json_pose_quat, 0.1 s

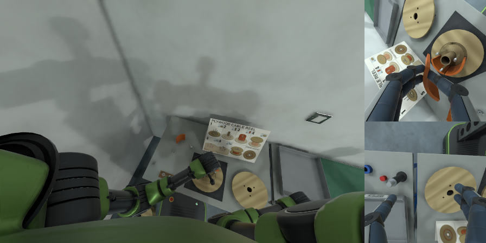R 184 -544 189, 0 0 -100, 4 100 0, 116, tips 0 -67 145, 12 66 146, -12 66 147. L 323 -140 254, 31 -50 -81, -34 74 -58, 2, tips 0 11 145, 12 -8 147, -12 -9 147. Base. Camera 102 10 1033, 55 9 -83, 15 -99 0
{"right": {"position": [0.184, -0.544, 0.189], "rotation": [0.001, 0.019, 1.000, 0.000], "gripper": 0.116, "thumb": [0.000, -0.067, 0.145], "index": [0.012, 0.066, 0.146], "middle": [-0.012, 0.066, 0.147]}, "left": {"position": [0.323, -0.140, 0.254], "rotation": [0.098, -0.215, 0.927, -0.291], "gripper": 0.002, "thumb": [0.000, 0.011, 0.145], "index": [0.012, -0.008, 0.147], "middle": [-0.012, -0.009, 0.147]}, "base": [0.000, 0.000, 0.000]}

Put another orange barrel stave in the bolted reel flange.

{"left": {"position": [0.311, -0.177, 0.254], "rotation": [0.112, 0.033, 0.967, -0.229], "gripper": 0.000, "thumb": [0.000, 0.000, 0.141], "index": [0.012, -0.001, 0.144], "middle": [-0.012, 0.000, 0.143]}}
